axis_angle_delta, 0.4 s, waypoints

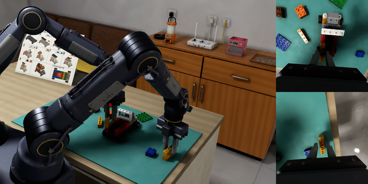R 464 -404 45, 0 0 -100, -14 -99 0, 29. L 447 -133 96, 0 -2 -100, 6 -100 2, 23. Base. Camera -393 -779 719, 77 47 -43, 54 -84 5

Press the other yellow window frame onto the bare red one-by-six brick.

right position: -0.1 0.0 -0.1; rotation: -0.88 -0.44 0.19 0.1; gripper: 0.0
left position: 0.0 0.0 0.0; gripper: 2.3
base: 0.0 0.0 0.0
